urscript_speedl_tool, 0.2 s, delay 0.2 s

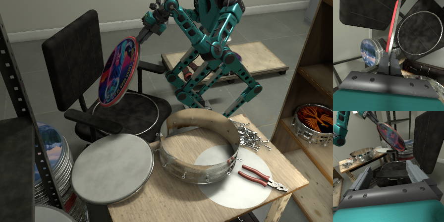R -45 849 1724, -25 7 -96, -97 -2 25, 94. L -99 691 1264, -64 76 -9, 74 64 17, 8. Camera 1628, 2 66 75, 100 -3 0

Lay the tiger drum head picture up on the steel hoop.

speedl(in_tool([0.000, 0.000, 0.000, 0.00, 0.00, 0.00]), a=5) # right
rq_move(0) # right
speedl(in_tool([0.039, 0.108, 0.160, 0.10, 0.23, 0.31]), a=5) # left
rq_move(254) # left
